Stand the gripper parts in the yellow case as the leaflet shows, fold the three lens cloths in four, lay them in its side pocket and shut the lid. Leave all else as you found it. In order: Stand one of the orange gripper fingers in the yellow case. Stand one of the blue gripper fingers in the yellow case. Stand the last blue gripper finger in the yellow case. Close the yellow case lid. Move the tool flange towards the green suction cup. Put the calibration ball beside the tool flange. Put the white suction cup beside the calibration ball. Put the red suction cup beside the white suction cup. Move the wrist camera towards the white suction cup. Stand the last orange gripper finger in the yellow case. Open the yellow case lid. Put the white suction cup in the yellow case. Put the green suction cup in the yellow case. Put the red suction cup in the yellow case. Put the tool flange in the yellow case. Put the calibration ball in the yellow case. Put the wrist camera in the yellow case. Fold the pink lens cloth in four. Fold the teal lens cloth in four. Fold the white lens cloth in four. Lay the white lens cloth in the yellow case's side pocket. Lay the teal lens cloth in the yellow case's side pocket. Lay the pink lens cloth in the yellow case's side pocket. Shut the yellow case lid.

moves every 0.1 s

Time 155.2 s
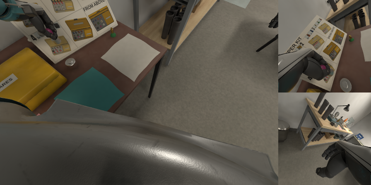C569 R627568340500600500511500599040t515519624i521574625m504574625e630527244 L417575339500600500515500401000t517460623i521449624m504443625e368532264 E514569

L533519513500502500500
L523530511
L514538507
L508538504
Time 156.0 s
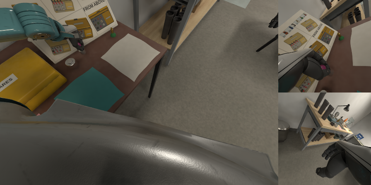C569 R627568340500600500511500599040t515519624i521574625m504574625e630527244 L430598345500600499514499401000t517460623i521449624m504443625e374532280 E514569

hold
hold
hold
hold
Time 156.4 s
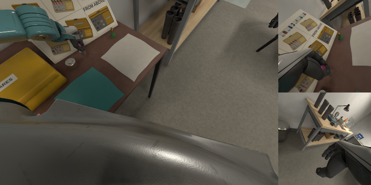C569 R627568340500600500511500599040t515519624i521574625m504574625e630527244 L430598345500600500514500401000t517461623i521449624m505443625e374532281 E514569

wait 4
L500502500
L500504500
L500505500
L500505500
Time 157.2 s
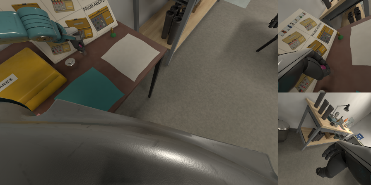C569 R627568340500600500511500599040t515519624i521574625m504574625e630527244 L430600345500600500514500401000t517461623i521449624m505443625e374532281 E514569

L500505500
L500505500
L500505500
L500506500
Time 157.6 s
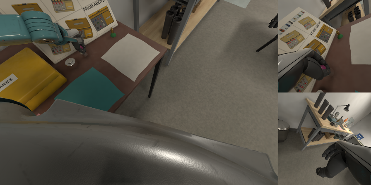C569 R627568340500600500511500599040t515519624i521574625m504574625e630527244 L430602345500600500514500401000t517461623i521449624m505443625e374533281 E514569

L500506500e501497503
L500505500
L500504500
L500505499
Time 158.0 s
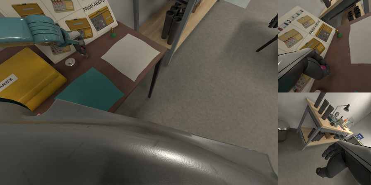C569 R627568340500600500511500599040t515519624i521574625m504574625e630527244 L430604345500600500514500401000t517460623i521449624m505443625e375532282 E514569

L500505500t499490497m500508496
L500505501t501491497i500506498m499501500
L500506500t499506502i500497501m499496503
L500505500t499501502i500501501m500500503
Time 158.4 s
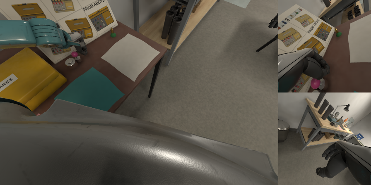C569 R627568340500600500511500599040t515519624i521574625m504574625e630527244 L430607345500600500514500401000t516459623i521448624m504448624e375533283 E514569

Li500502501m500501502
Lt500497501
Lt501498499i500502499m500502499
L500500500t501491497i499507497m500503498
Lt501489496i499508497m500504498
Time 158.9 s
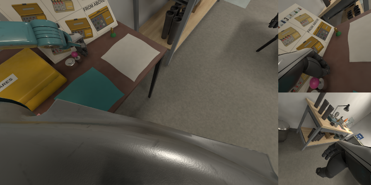C569 R627568340500600500511500599040t515519624i521574625m504574625e630527244 L430607345500600500514500401000t515458624i521449625m504450625e375533283 E514569

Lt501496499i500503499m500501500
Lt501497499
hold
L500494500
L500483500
